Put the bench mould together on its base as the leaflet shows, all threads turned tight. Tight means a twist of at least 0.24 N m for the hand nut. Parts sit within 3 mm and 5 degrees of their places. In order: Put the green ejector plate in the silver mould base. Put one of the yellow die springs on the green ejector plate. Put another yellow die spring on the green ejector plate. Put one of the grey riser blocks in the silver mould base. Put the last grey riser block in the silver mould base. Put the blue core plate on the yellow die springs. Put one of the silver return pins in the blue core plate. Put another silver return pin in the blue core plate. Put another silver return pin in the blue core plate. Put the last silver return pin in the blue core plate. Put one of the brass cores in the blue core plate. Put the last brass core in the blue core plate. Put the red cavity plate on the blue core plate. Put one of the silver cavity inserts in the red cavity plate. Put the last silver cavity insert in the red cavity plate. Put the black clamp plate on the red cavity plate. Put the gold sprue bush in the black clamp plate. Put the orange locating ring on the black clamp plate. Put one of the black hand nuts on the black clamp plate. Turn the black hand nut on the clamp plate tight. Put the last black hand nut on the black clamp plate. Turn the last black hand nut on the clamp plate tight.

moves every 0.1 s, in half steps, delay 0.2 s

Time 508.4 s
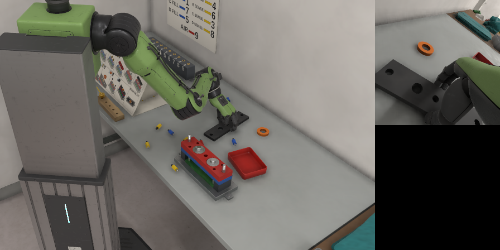C537 R543765612505600505572500430051t515515625i524581625m506581625r490541559e501704559

R499480502499500497500t501518497i499489499m500490499
R499456502497498495500t501517498r500501498
R498430508497492495500t501518497
R493414515499484496500t502524495i499487498m499488497
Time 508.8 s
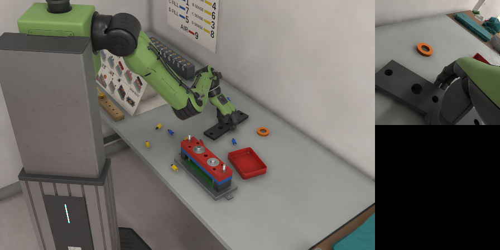C537 R543759613507600504573498431053t515513625i523581625m507581625r490542556e502703558

R493418523501476496500t503533492i499484497m499485496r500501500
R491432529501468498500t503539489i499480496m499482495
R489440534500466500500t504542487i499479496m500480494
R485446541499466502500t504541488
